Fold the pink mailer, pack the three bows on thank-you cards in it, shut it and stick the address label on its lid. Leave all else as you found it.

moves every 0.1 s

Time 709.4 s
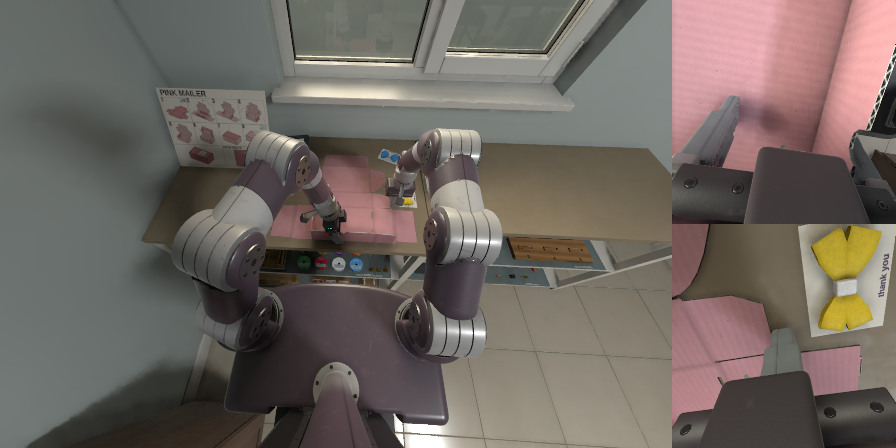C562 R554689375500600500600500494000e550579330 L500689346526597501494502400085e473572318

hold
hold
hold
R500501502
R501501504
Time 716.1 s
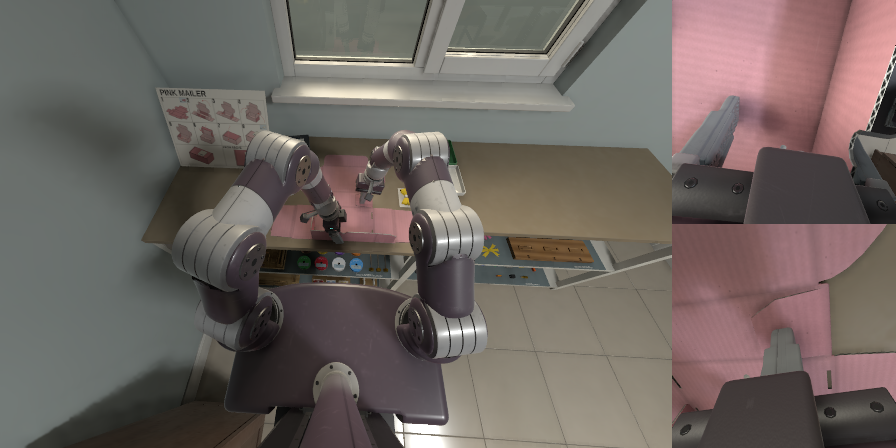C562 R523688380483599501598517494000e537582331 L500689346526597501494502400085e473572318

hold
R500504500
R501497500
R502486500
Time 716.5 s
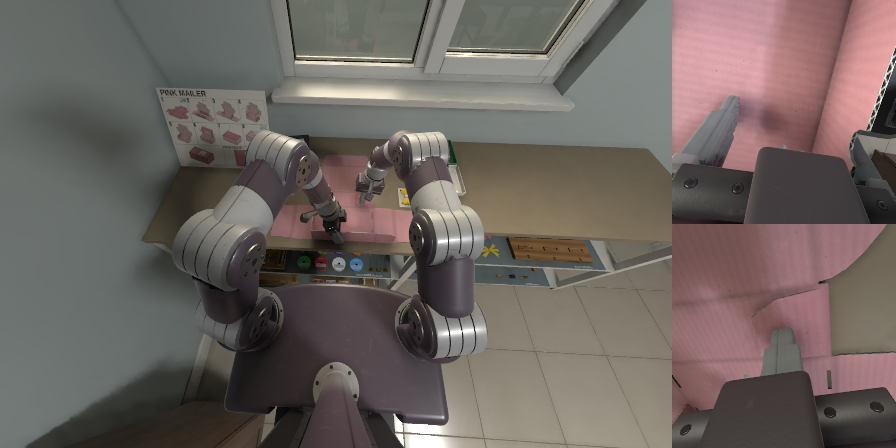C562 R523688380483599501598517494000e538582331 L500689346526597501494502400085e473572318

R504467501
R507454499500498500500
R509457488501489498500
R510470478501479497500
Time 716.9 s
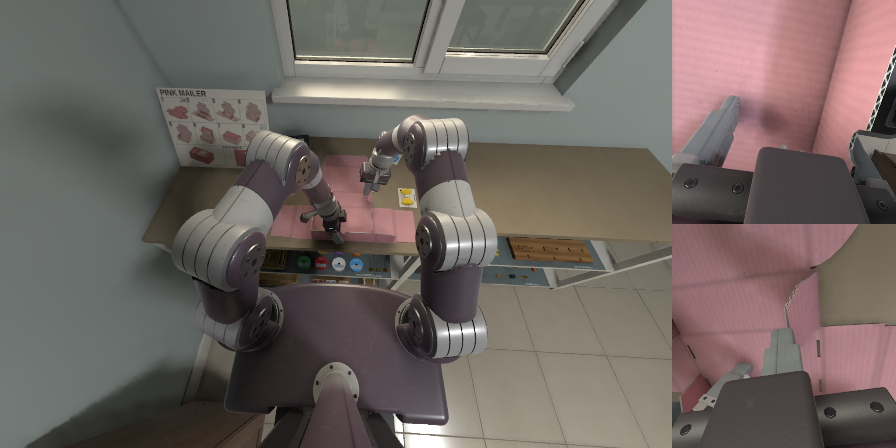C562 R526672377484599501599516501000e539569325 L500689346526597501494502400085e473572318

R510483471501471496500
R510493466502466495500
R509497464502464494500
R509497464502464494500
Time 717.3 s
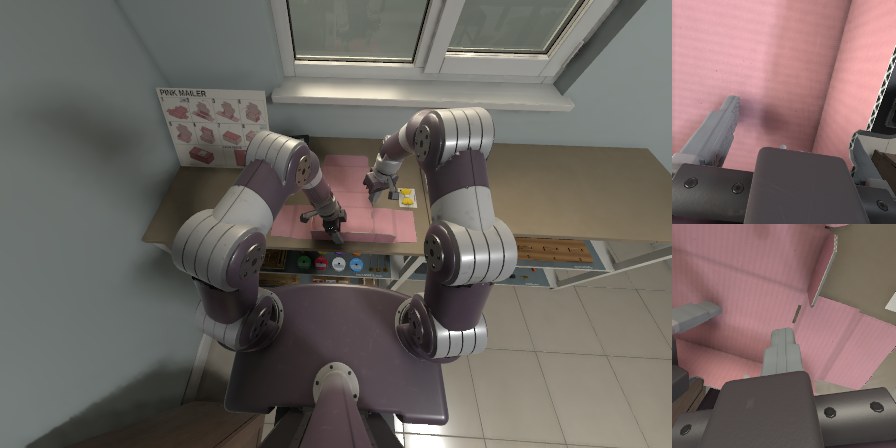C562 R530667363490600499588509546000e539560317 L500689346526597501494502400085e473572318

R509498464502464494500
R509498463502465495500
R510498460501464495500
R511499456501464496500
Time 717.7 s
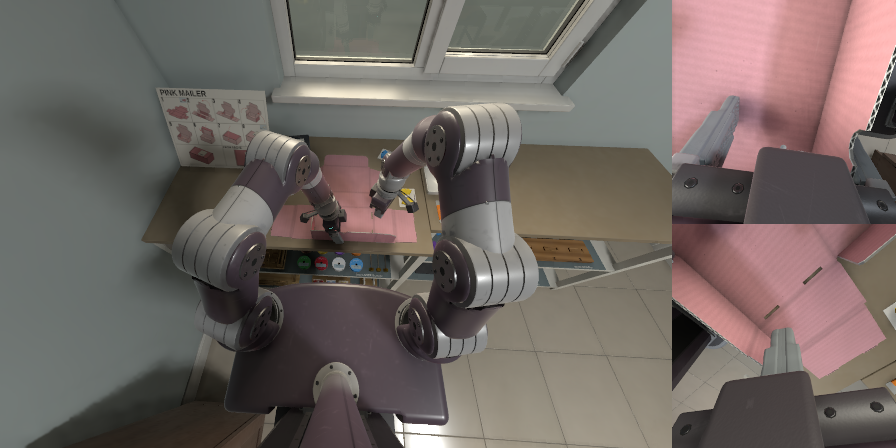C562 R534666347498600500552501585000e539552307 L500689346526597501494502400085e473572318

R512499452500464498500
R511500453499467499500
R507500470499480499500
R503500489499493499500
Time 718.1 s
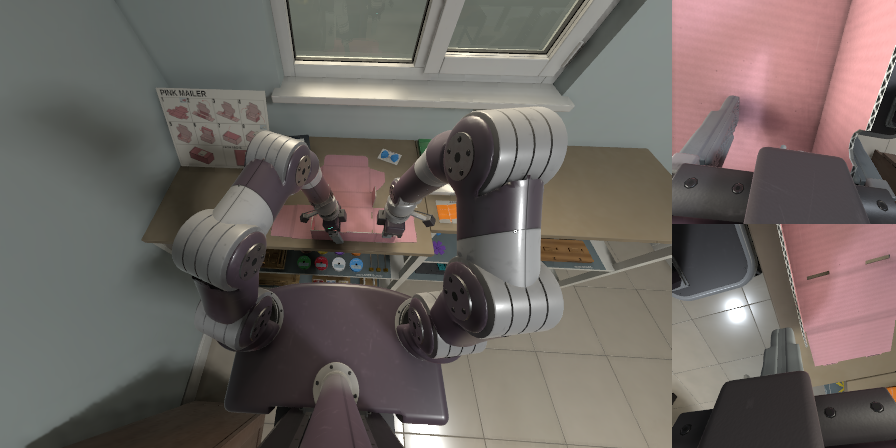C561 R538665329500600501511500599000e541547296 L500689347526597501494502400085e473572318

hold
hold
R513508486500498500540
R526518472500497500540
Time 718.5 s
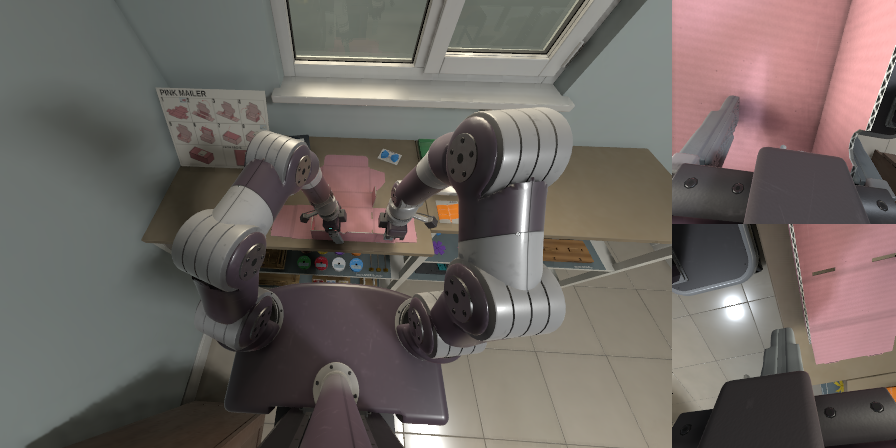C562 R540667325500600500508500600002e542547295 L500689346526597501494502400085e473572318

R521532477500498500540
R510544490500499500526
R504545503
R502537512500500499500
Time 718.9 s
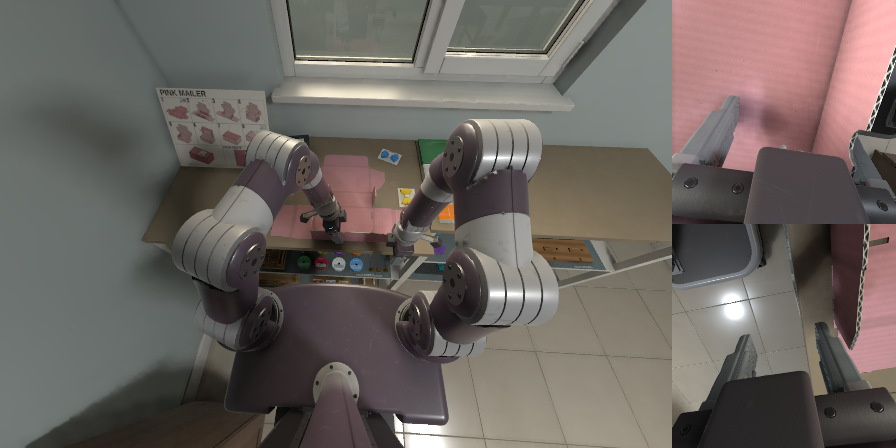C562 R546683320499600500506500600059e546557306 L500689346526597501494502400085e473572318

R498521521e498522518 Le502510506
R493507528
R485501527
R477500522
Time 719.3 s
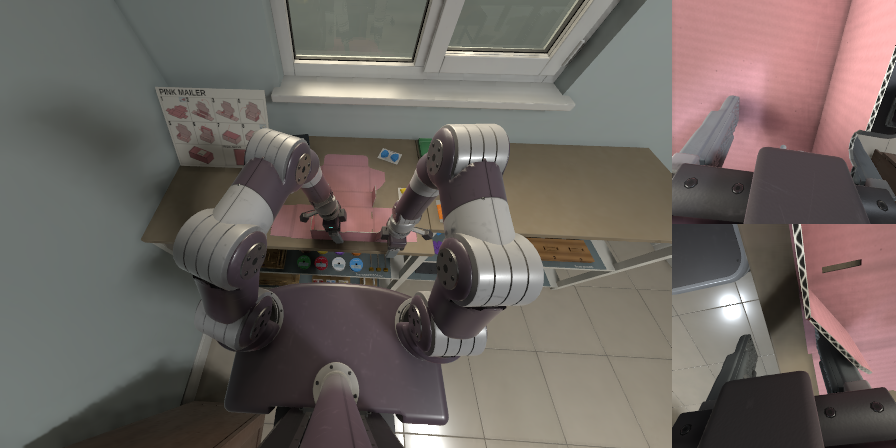C562 R544688329500600500507500600059e543563312 L500688346526597501494502400085e473571318

R472500516
R471500512500499502500
R473500507500499504500
R476500505501500507500
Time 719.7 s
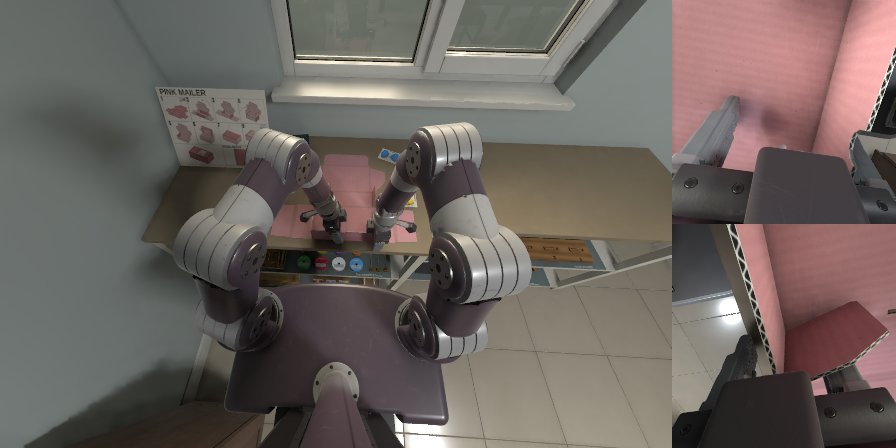C562 R531688335498600500506500600059e536564314 L500688346526597501494502400085e473571318

R478499503501500508500
R479499503500500508500
R486499502500500505500
hold
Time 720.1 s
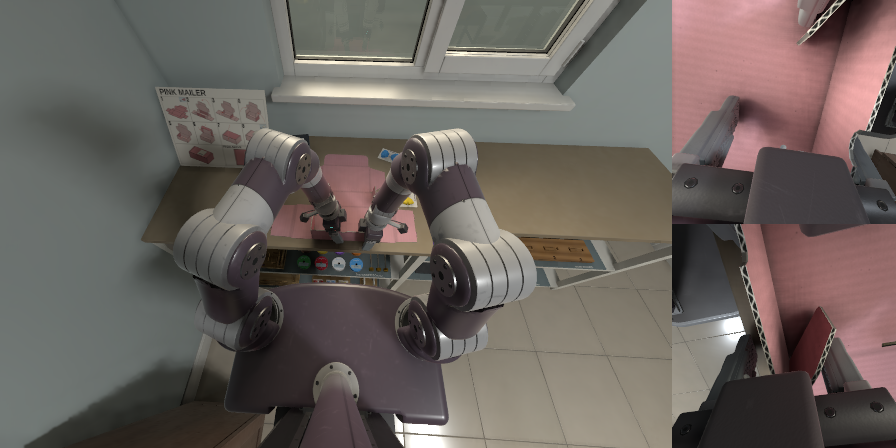C562 R523688336489599501506500600059e534565311 L500688346526597501494502400085e473571318

hold
hold
hold
R500500500
R501500500
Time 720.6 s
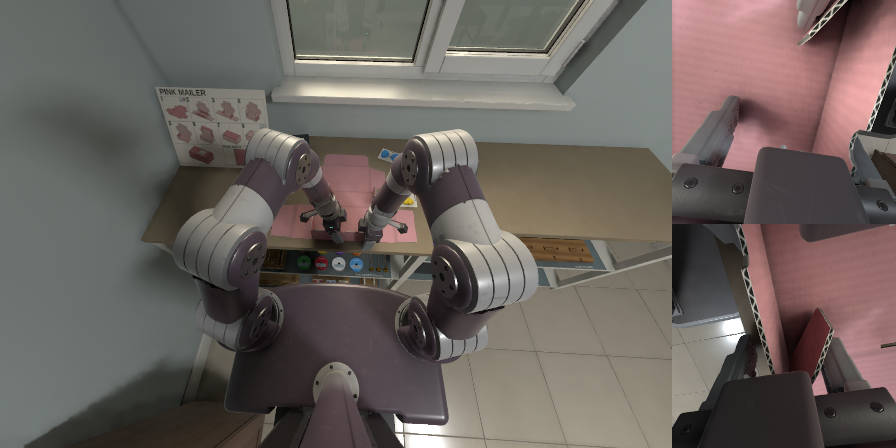C562 R523687336488599501507500600059e535565311 L500688346526597501494502400085e473571318

hold
hold
R500501500
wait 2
R500500501499500500460
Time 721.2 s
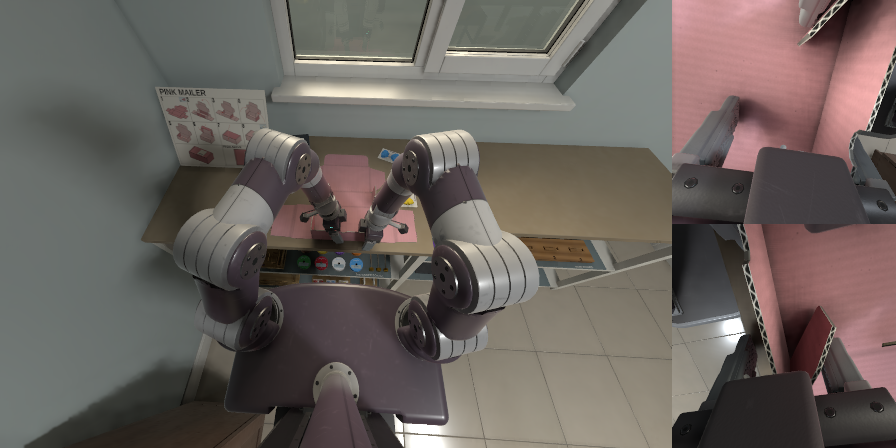C562 R524687336488599501506500600059e535565311 L500688346526597501494502400085e473571318

R500500501499500500460
R499500500500500500460
R499500500500500500480
hold
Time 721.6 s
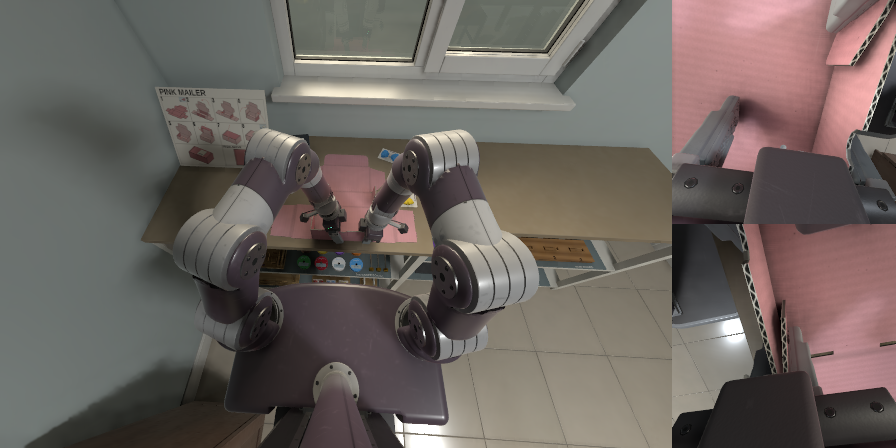C562 R524687336488599501507499600011e535565311 L500688346526597501494502400085e473571318

hold
R499500499499499500500
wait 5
R500500501500500500500
hold
hold
hold
R499500501499500500540
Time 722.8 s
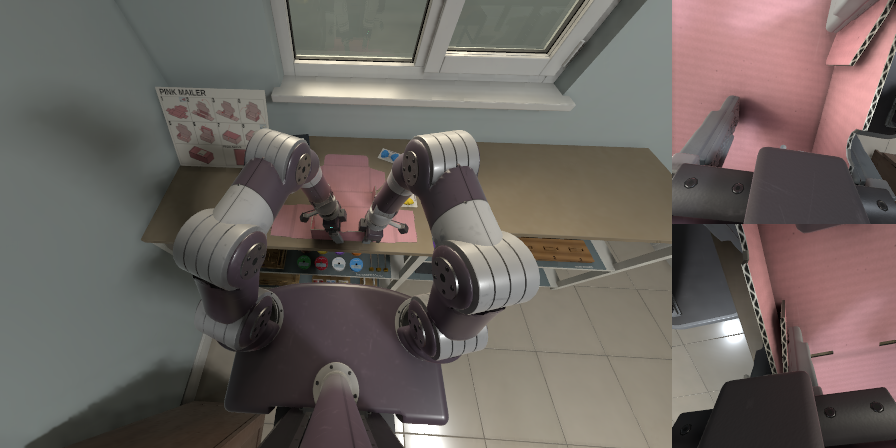C562 R524687336488599502507499600011e535565311 L500688346526597501494502400085e473571318

R499500500499500500540
R500500500500499500540
R500500501500499500540
hold
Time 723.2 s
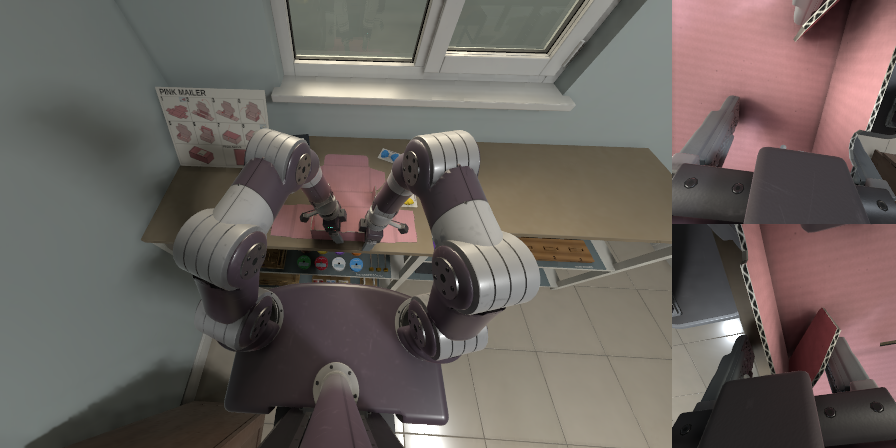C562 R524687336488599502507499600081e535565311 L500688346526597501494502400085e473571318

hold
R500498500
R500480500499499500500
R500458501
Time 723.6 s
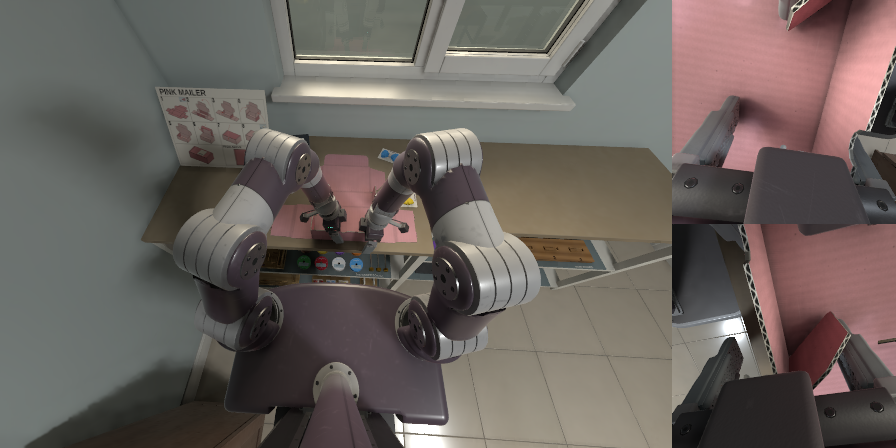C562 R524684336488599501506500600090e535563309 L500688346526597501494502400085e473571318

R502450508
R504455518500500499500
R507472534500500497500
R510489549500500496500
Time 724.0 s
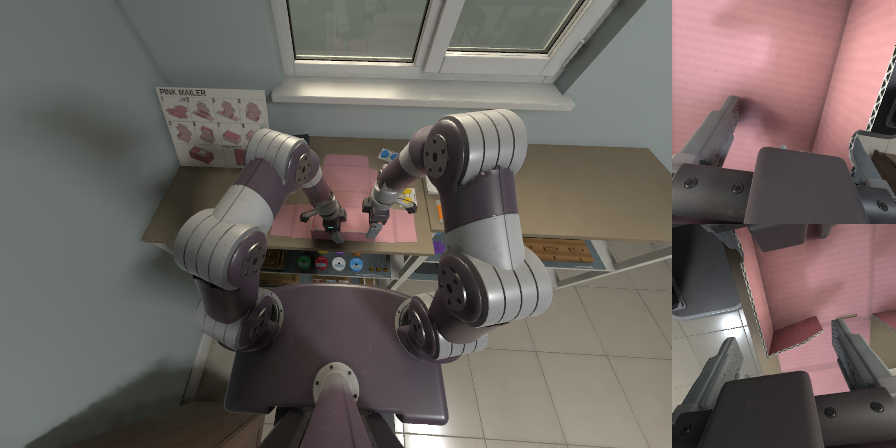C561 R525666344490599502506499600090e538552304 L500688347526597501494502400085e473571319

R511499556500500495500
R511501557501501495500
R512500557502501495500
R511502554502500495500
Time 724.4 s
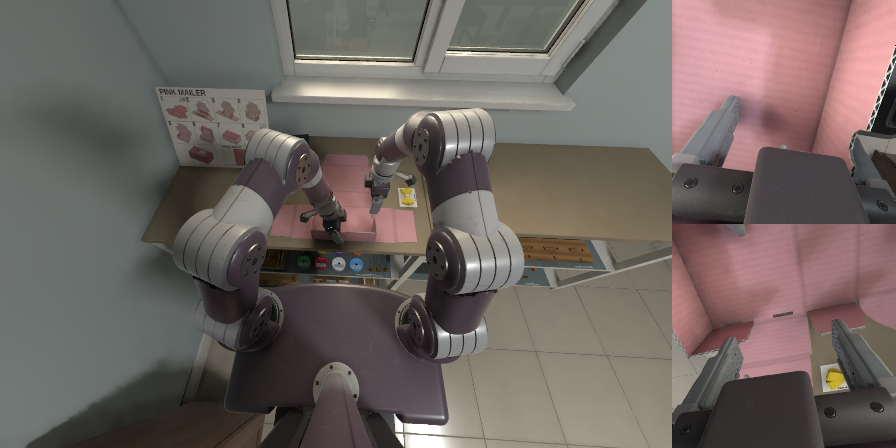C562 R531665367497600502506499600090e538561316 L500688346526597501494502400085e473571318

R508514542
R505529527501500498500
R503537515
R501538507
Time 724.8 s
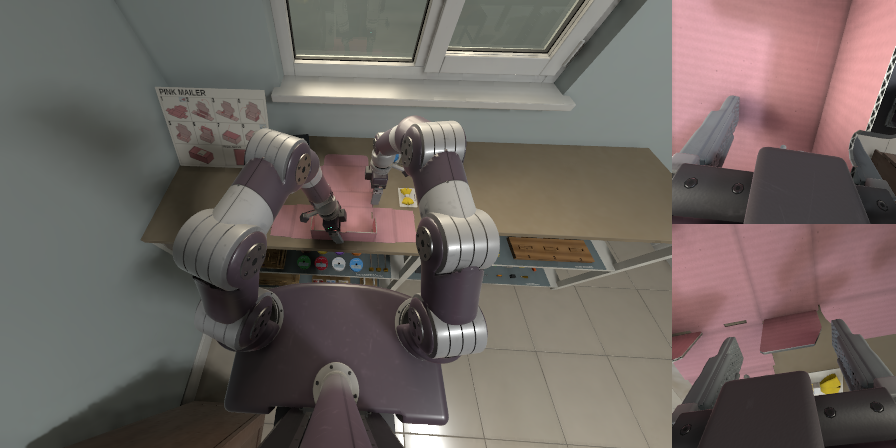C562 R533676379500600502506498600090e538573326 L500688346526597501494502400085e473571318

R500525503
R499510501
hold
hold
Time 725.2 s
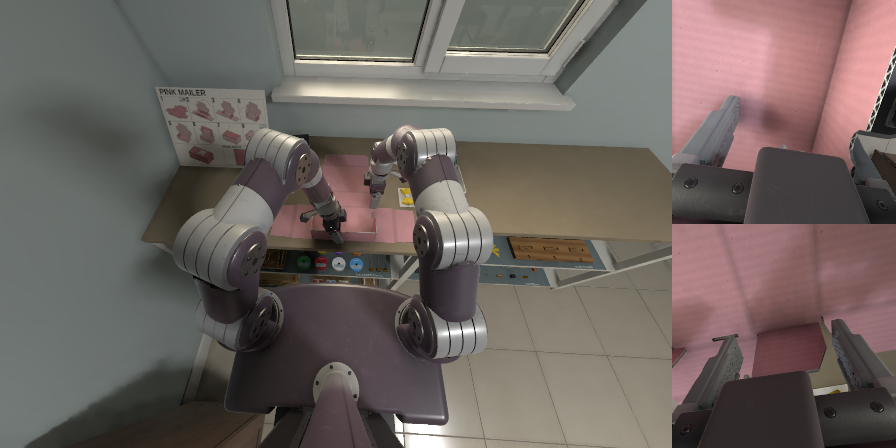C562 R533682380500600503506497600090e538578328 L500688346526597501494502400085e473571318

R500501495
R499500490
R499498490
R499497490
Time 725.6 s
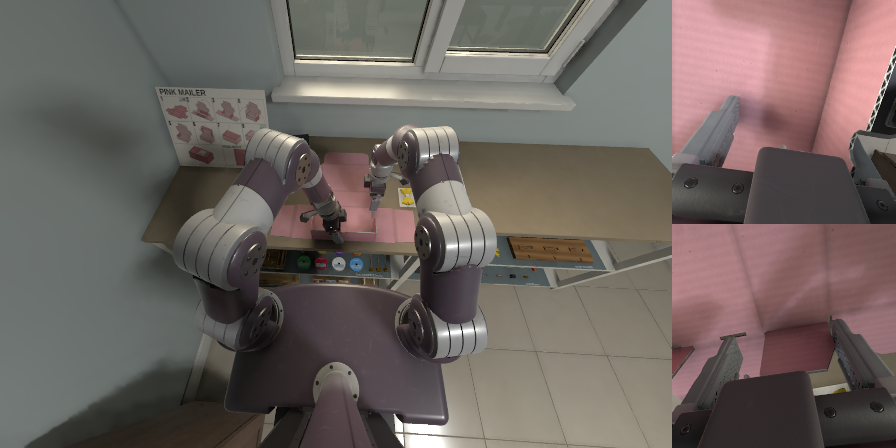C562 R533682377500600504506496600091e538575327 L500688346526597501494502400085e473571318

R500496490498500500500
R500494490496500500500
R500492489
R499492487496500500500
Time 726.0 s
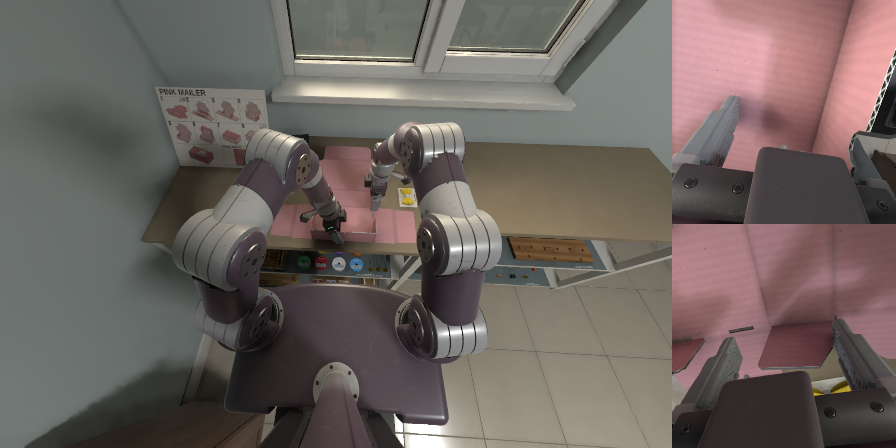C562 R533678375500600503506497600092e538572324 L500688346526597501494502400085e473571317

R499492485495500500500
R499493483494501500500
R499493480494501500500
R499494478493500500500
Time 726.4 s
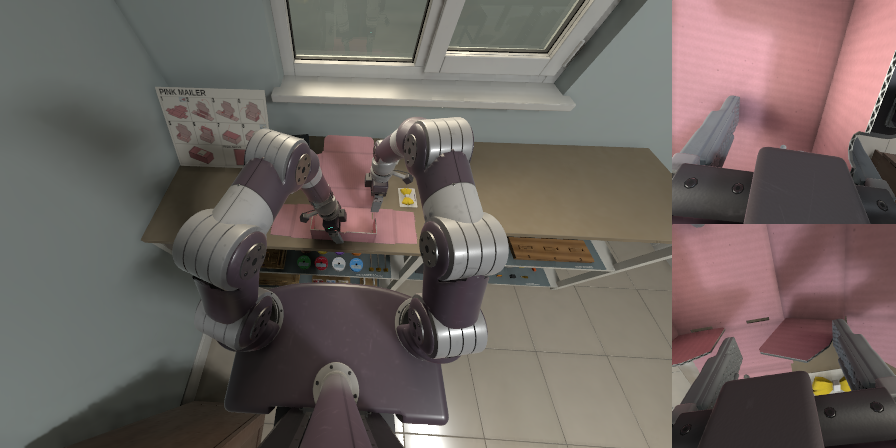C562 R533674371500600501506499600092e538567321 L500688346526597501494502400084e473571318

R499496477493500500500
R499498477493500501500
R499501475493501501500
R500504476
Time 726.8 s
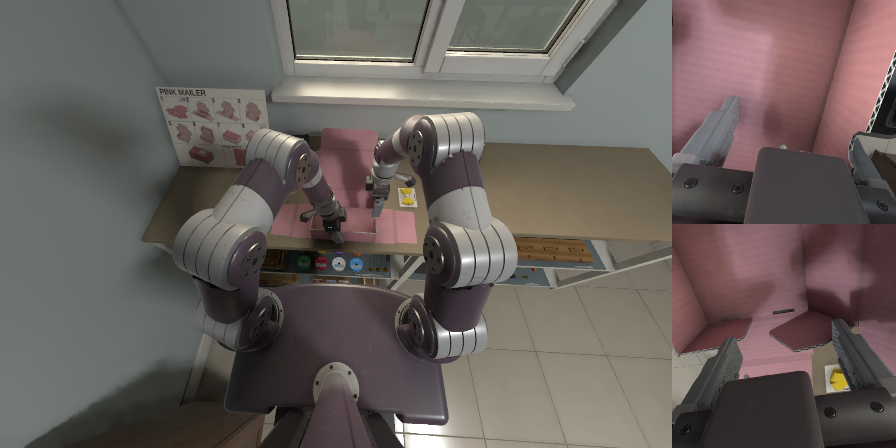C562 R532670362499600496506504600091e538562317 L500688346526597501494502400084e473571318

R500507478496500500500
R499510481497500500500
R499512483499500500500
R500512486500500500500
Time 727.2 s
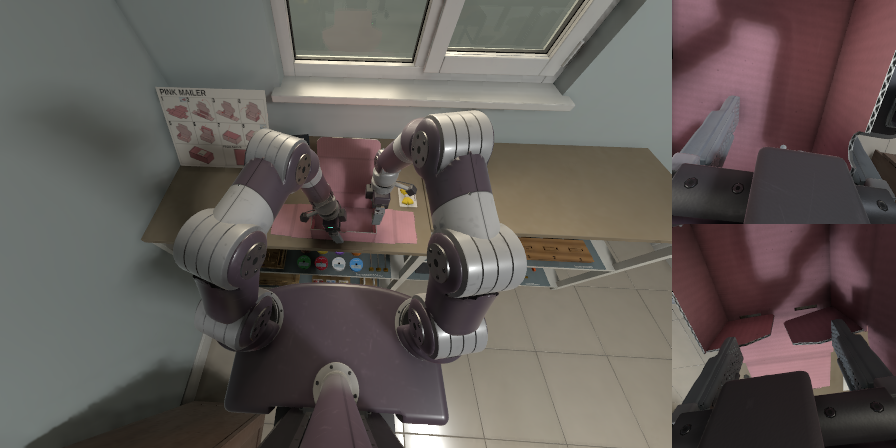C561 R532671355500600498506502600090e537559314 L500688347526597501494502400084e473571319

R500510492499500500500
hold
hold
R500507499497500500493
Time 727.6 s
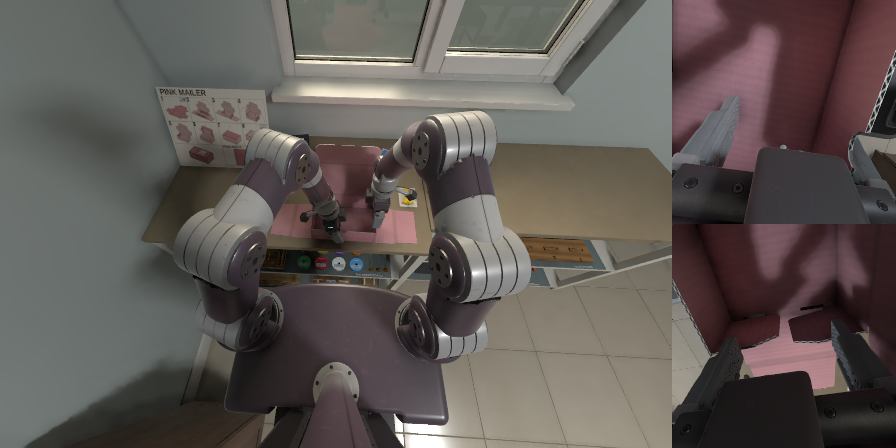C561 R532671353500600500506500600090e537559312 L500688346526597501494502400085e473571318

hold
R500507499
R500509498
R500511497
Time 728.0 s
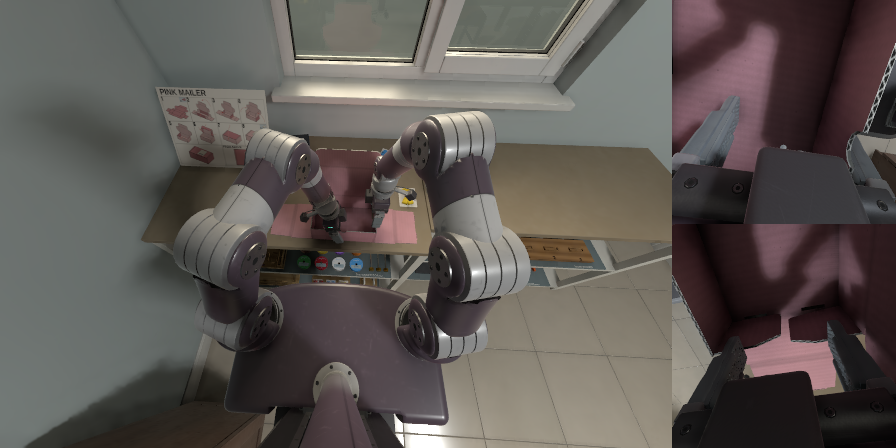C561 R532672353501600499506501600082e537559313 L500688346526597501494502400085e473571319

R500513497
hold
hold
R500514497 L500490499
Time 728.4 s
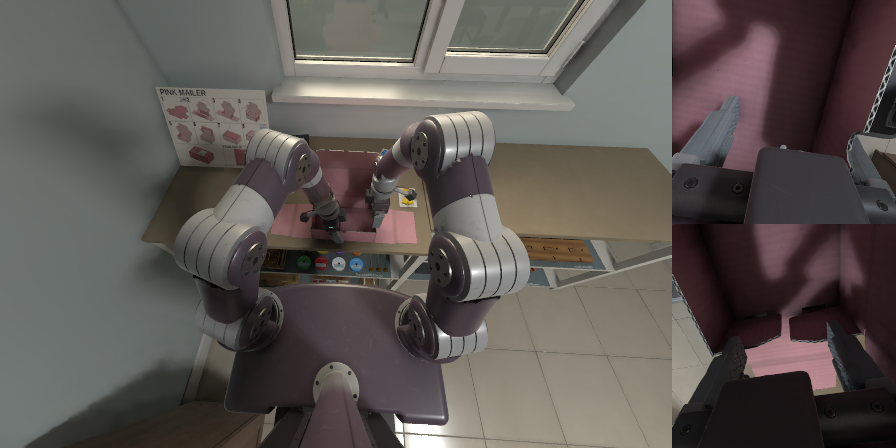C561 R532672353501600499506501600082e537559313 L500688347526597501494502400085e473571319

L500478498
L500468500
R500513497 L500464499
L500461500
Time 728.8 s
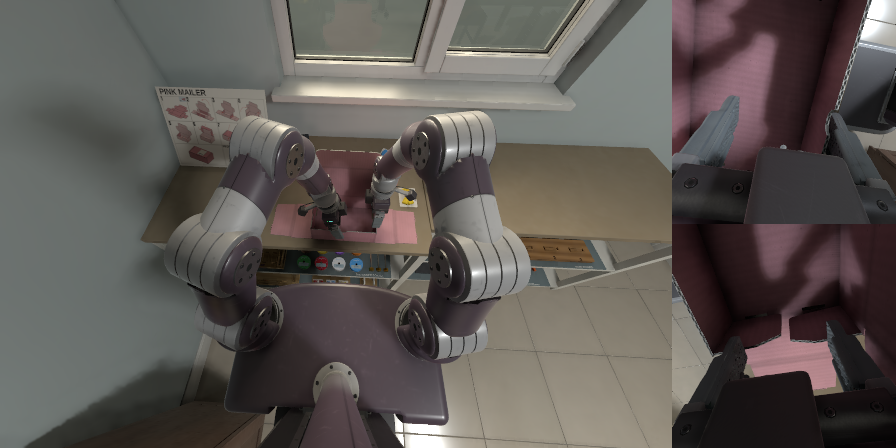C562 R532672353501600499506501600081e537559312 L500676345526597500494501400085e471561313

R500513497498500501500 L500463500
L500477500
hold
L500500500
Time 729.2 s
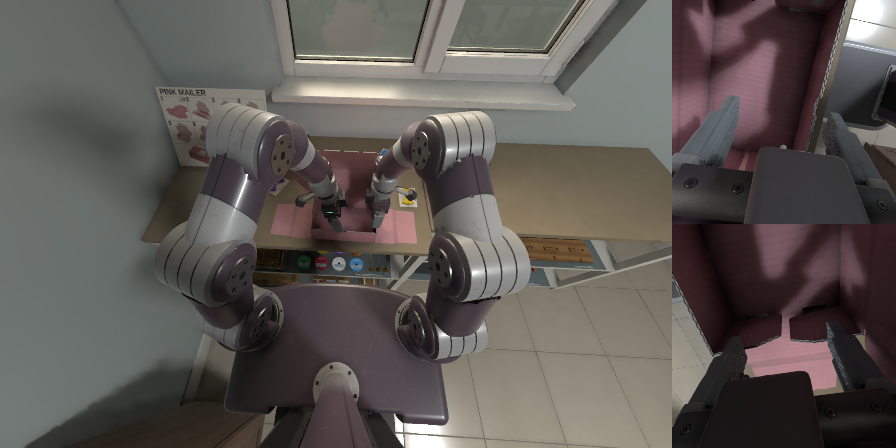C562 R532672353501600499506501600081e537559312 L500666345526597499494501400085e469554309

hold
L496500501499499501460
L477499505498492504460
L457498509498483507460
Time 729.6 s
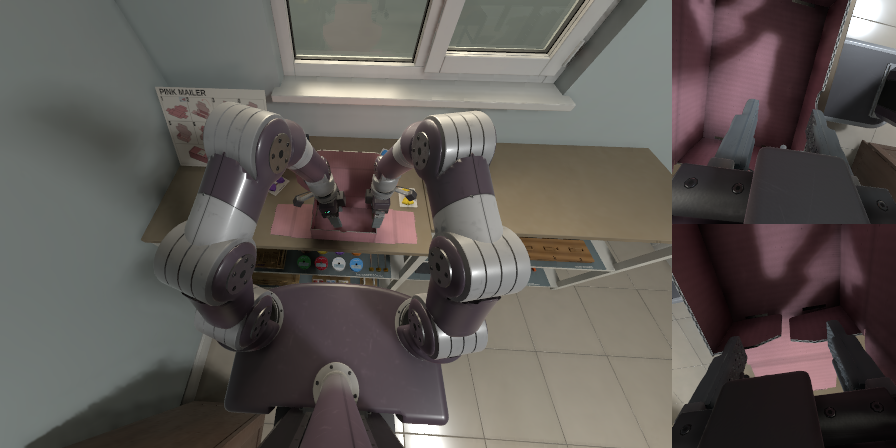C562 R532672352501600499506501600081e537559312 L498665346525597499496500400049e467554309

L447498511498479509460
L445498511498478510476
L445498511497478510500
L445499511497478510500
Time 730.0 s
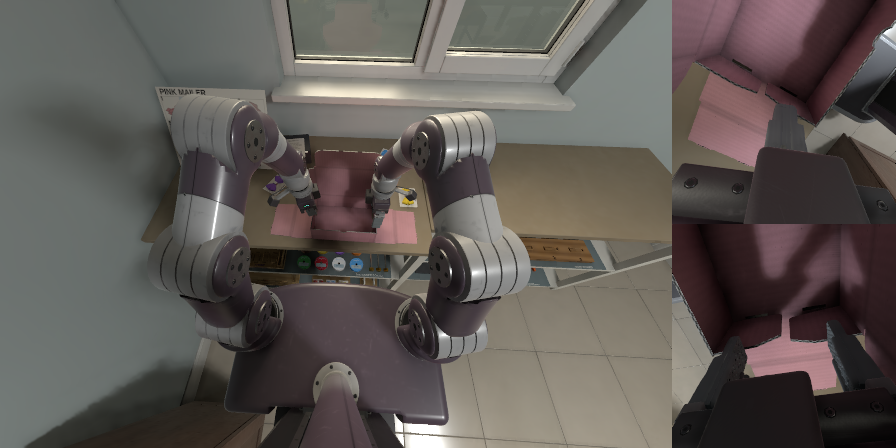C562 R532672353501600499506501600081e537559312 L473664351511599501531498405000e459551310

L447502511497475509500
L451505510498471508500
L458510508499468505500
L465513506499466503500
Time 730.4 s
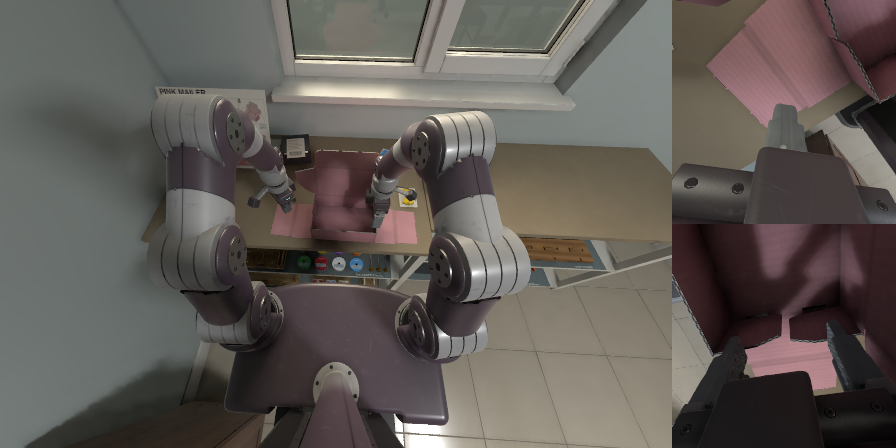C562 R532672352501600499506501600081e537559312 L453666354502600500567499425000e451553313

L469515505499465502500
L470516505500466501500
L472518506501468501500
L474523506501471502500
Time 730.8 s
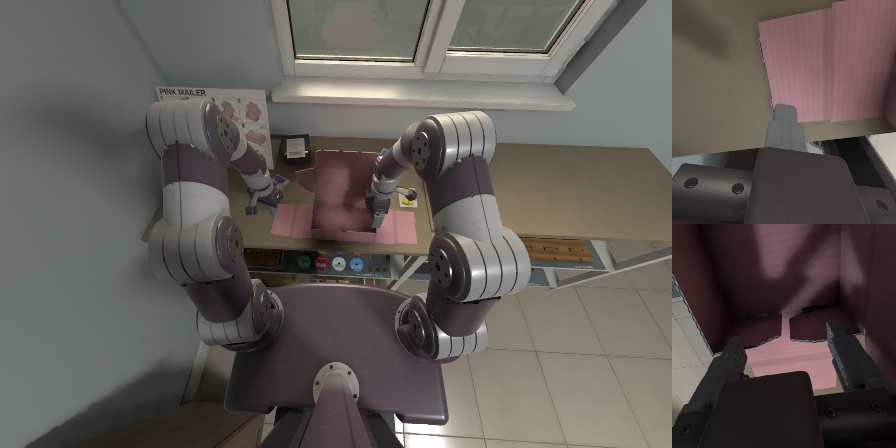C562 R532672352501600499506501600081e537559312 L441672356501600500592499461000e444558318

L477534507500477503500
L482540508500484503500
L490528506501491503500
hold
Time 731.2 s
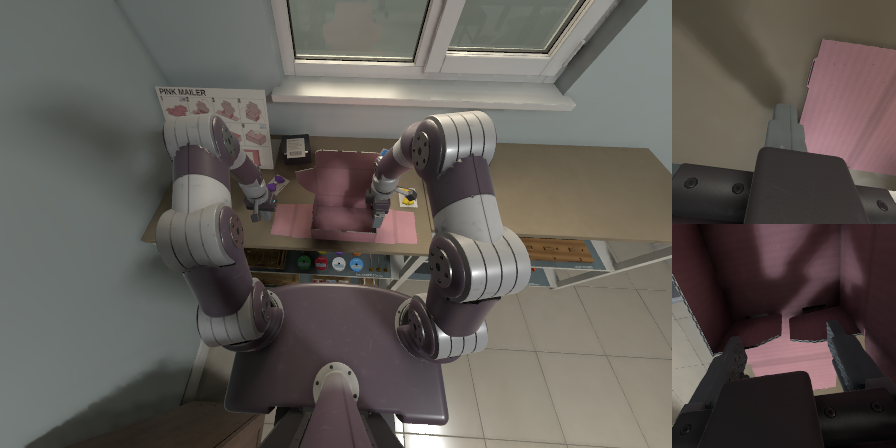C562 R532672352501600499506501600081e538559312 L432687359497600500600503491000e440569326

hold
hold
hold
hold
L500501500
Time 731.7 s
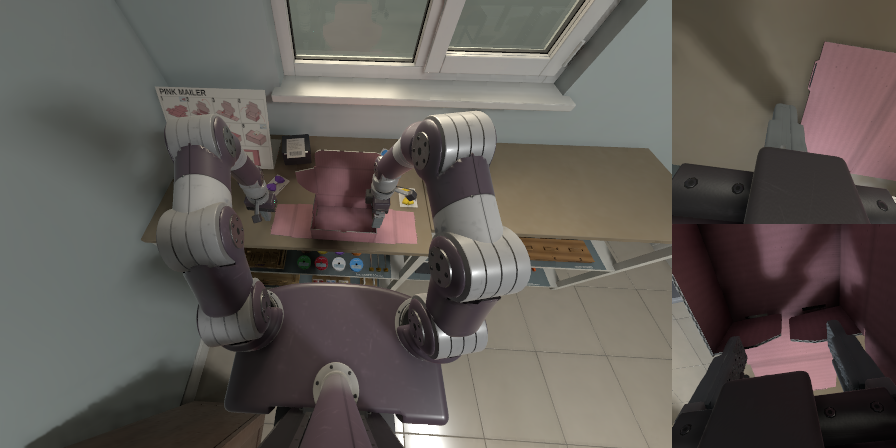C562 R532672352501600499506501600081e537559312 L432687359496600501600504492000e440569326

L500503500
L500505501
L501504501
L501504501
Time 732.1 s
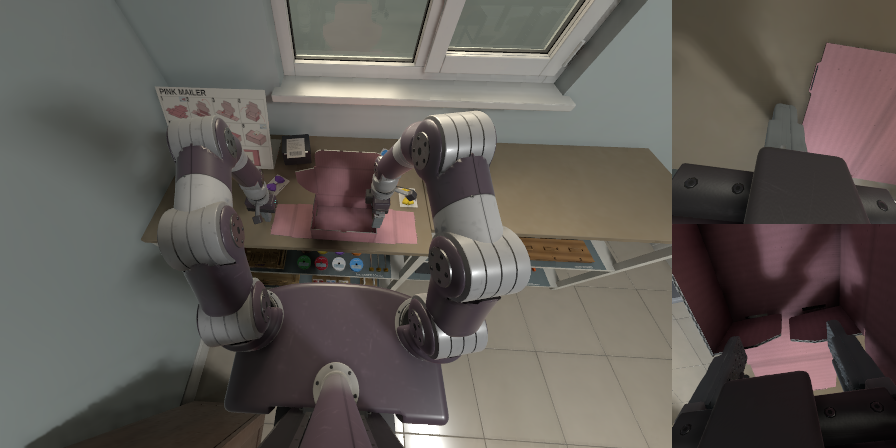C562 R532672352501600499506501600081e537559312 L432689359496600500600504492000e440570327

L500504500
L500504500
L501504501
L501500501
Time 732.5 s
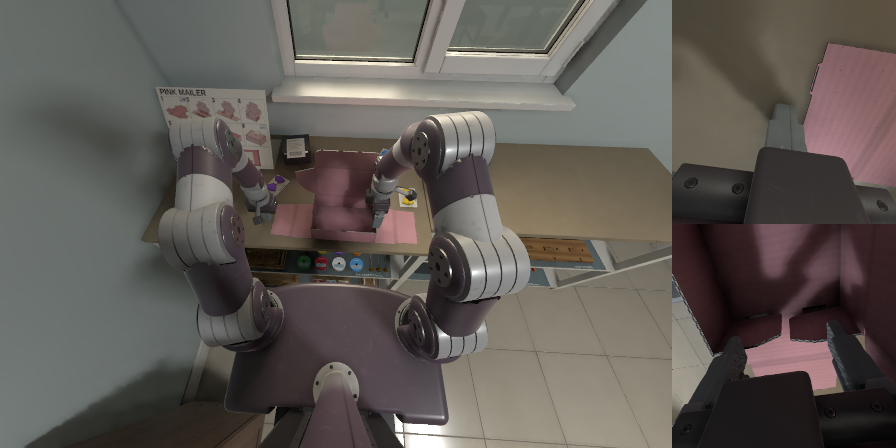C562 R532672353501600499506501600081e537559312 L432690360496600500600504492000e440571327

hold
hold
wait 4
L501499502
L502499503
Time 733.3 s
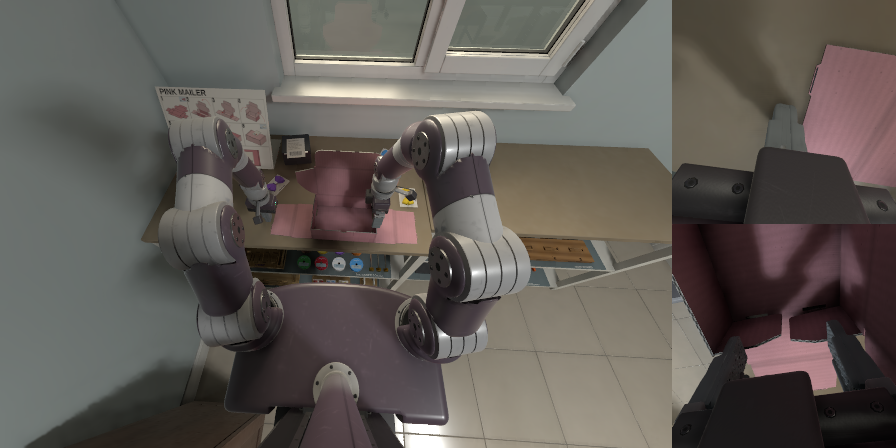C562 R532672352501600499506501600081e537559312 L432689360496600501600504492000e440571327

L503500502
L503500501
L503500500
L503500500
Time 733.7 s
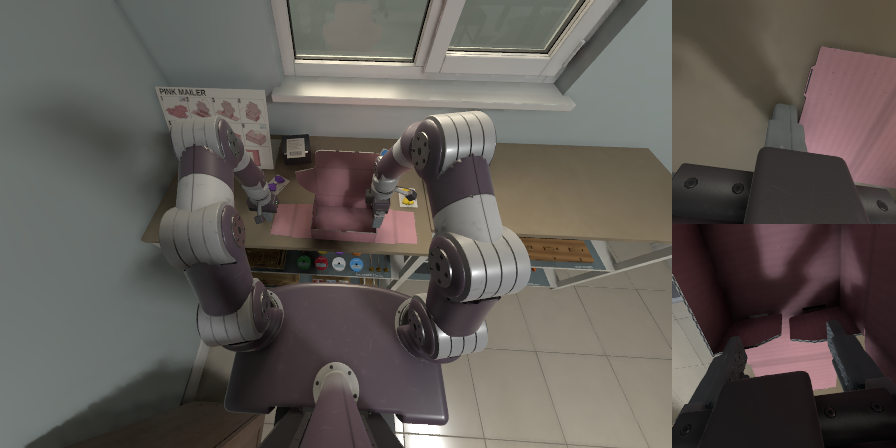C562 R532672352501600499506501600081e537559312 L433689360496600501600504492000e441571327

L503500500
L503500500
L503500500
L503500501
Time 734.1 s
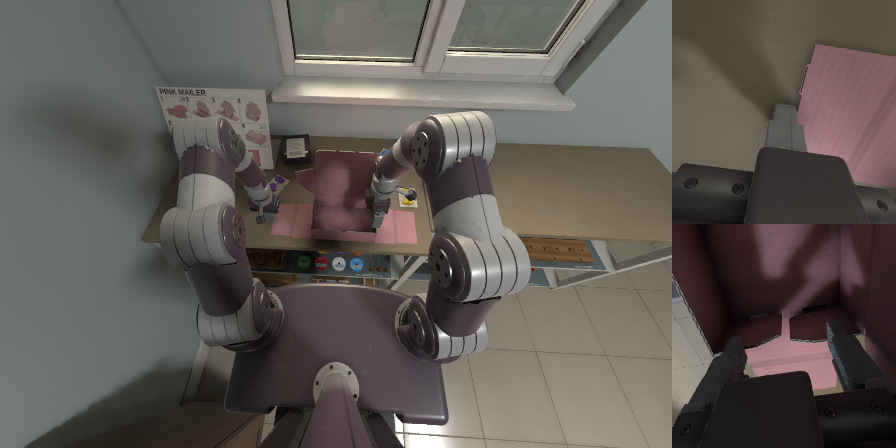C562 R532672352501600499506501600081e537559312 L434689360496600500600504492000e441571327

L503500501
L503500500
L503500500
L504500500
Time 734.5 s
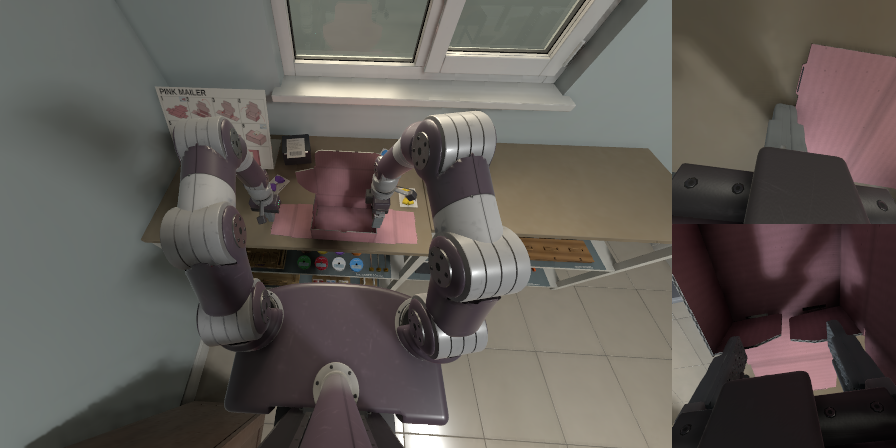C562 R532672352501600499506501600081e538559312 L435689360496600501600504492000e442571327

L501500500
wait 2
L501499501
hold
L501500501
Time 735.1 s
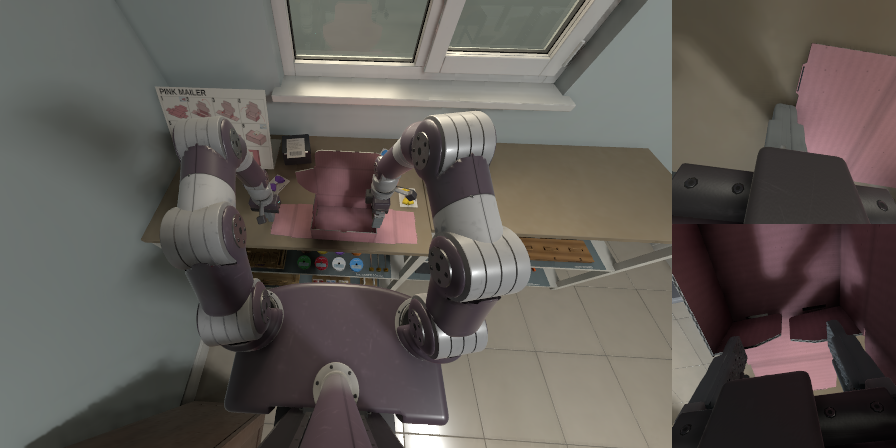C562 R532672352501600499506501600081e538559312 L435689360496600500600504492000e442571327

hold
L502500501
L503500501500500499500
L503497501
L503494501
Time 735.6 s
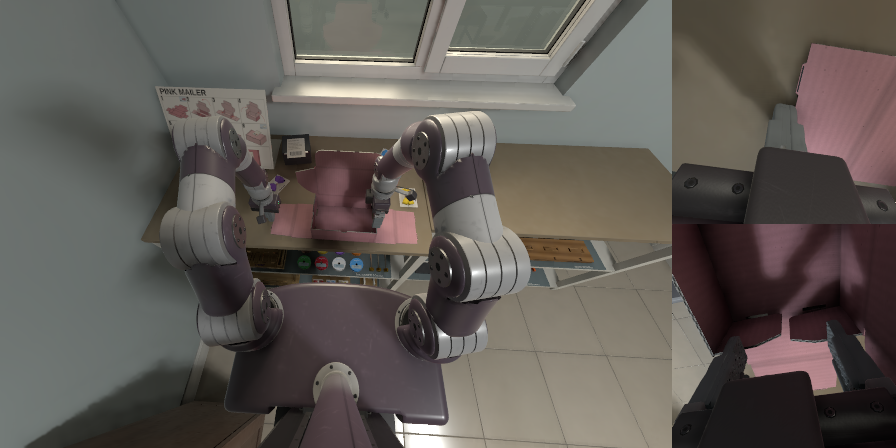C562 R532672352501600499506501600081e538559312 L435689360497600500600503492000e442570327

L503491501
L504490501
L504490501
L503494501
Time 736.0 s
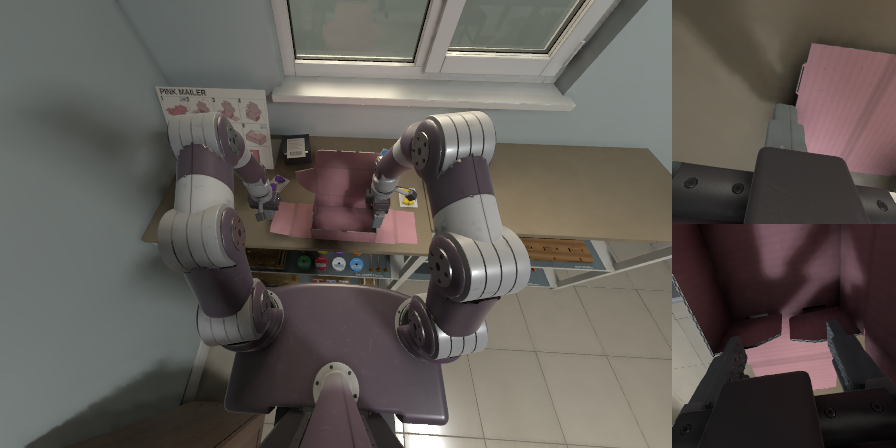C562 R532672352501600499506501600081e538559312 L436685360497600500600503492000e443568325

L500504501
L498512501
L498513501
L500509501
